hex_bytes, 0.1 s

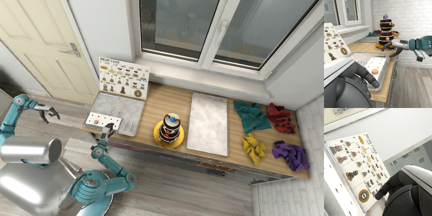R -285 1186 480, 39 67 63, -3 -68 74, 28, tips 15 17 125, 15 77 126, 6 43 74. L -696 1124 508, 34 75 -56, -92 14 -37, 44, tips 15 -6 124, 15 -87 126, 6 -44 75. Base. Camera 1263, 6 87 49, 100 -7 0

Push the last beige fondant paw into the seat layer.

8E58657C785583F682B4F8008008008008008008008008008008008008008008008A7800800800800800800800800800800800800
